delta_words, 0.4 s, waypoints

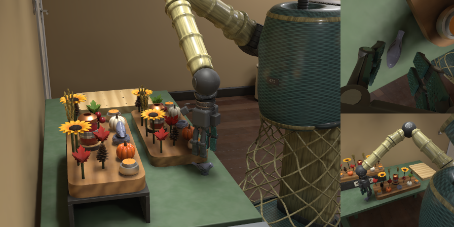R 113 654 1402, 0 100 1, 58 -1 81, 52. Camera 746, 0 35 94, 100 0 0

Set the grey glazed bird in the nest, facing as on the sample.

R right 2 down 12 near 9 cw 4
